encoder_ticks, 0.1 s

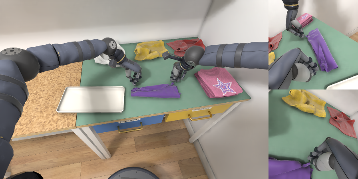R joints 101 33 -124 90 -107 48 -106, 609 -160 833, -18 8 -98, 98 -8 -19, 0, tips 13 48 122, 23 49 125, 3 49 125, -13 51 122, -28 53 109. L joints 83 26 -101 69 124 -54 -49, 572 48 832, -17 -3 -98, -17 99 0, 0, tips 12 -46 122, 23 -48 125, 3 -51 126, -13 -51 121, -28 -52 109. Torso joints 642. Base. Head 5 52. Camera 125 7 1346, 61 5 -79, 9 -100 0
3194,2418,637,3070,829,2590,846,0,13,48,122,23,49,125,3,49,125,-13,51,122,-28,53,109,2994,2344,904,2838,3460,1436,1494,0,12,-46,122,23,-48,125,3,-51,126,-13,-51,121,-28,-52,109,642,0,0,2048,2104,2639

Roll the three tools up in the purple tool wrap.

3194,2418,637,3069,829,2590,846,0,12,44,122,24,51,126,3,51,126,-13,51,122,-28,53,109,2994,2345,905,2838,3460,1436,1494,0,12,-45,122,24,-50,126,2,-51,126,-13,-51,121,-28,-53,109,642,0,0,2048,2104,2639
